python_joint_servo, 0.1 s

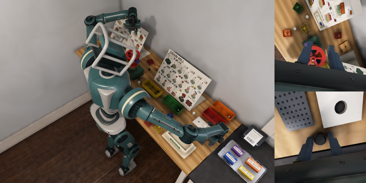R joints 61 66 -88 55 -85 63 -102, 435 -583 15, 0 0 -100, 100 0 0, 37. L joints 115 59 -98 97 -90 102 88, 483 356 363, 16 20 -97, 78 -62 0, 37. Torso joints 490. Base. Camera -340 -717 1371, 38 47 -79, 78 -63 0
right.servo_j([1.070, 1.154, -1.542, 0.958, -1.483, 1.102, -1.787])
right.gripper.move(0.037)
left.servo_j([2.007, 1.029, -1.706, 1.700, -1.576, 1.775, 1.528])
left.gripper.move(0.037)
torso.move(0.490)
base.move(0.000, 0.000, 0.000)

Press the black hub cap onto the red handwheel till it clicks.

right.gripper.move(0.000)
